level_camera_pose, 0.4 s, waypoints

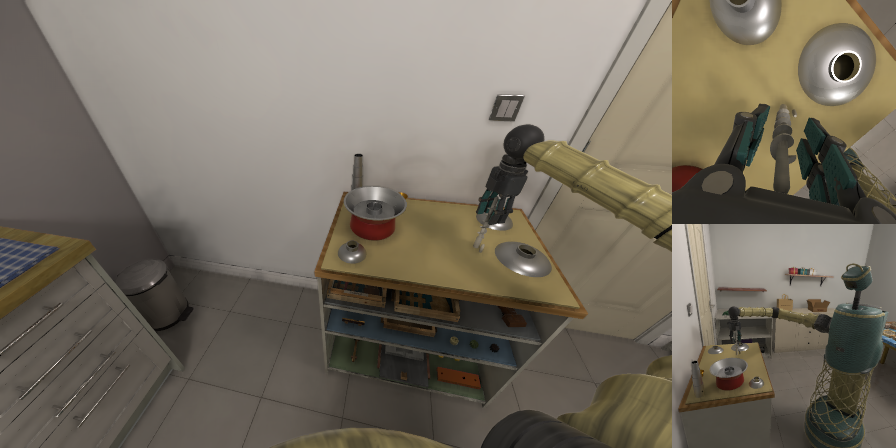R 490 478 667, -1 100 0, 20 0 -98, 48. Base. Camera 630, -1 61 79, 100 1 0
R622619417499600500520500402048 B500500500

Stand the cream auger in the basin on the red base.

R622620416500600500520500402014
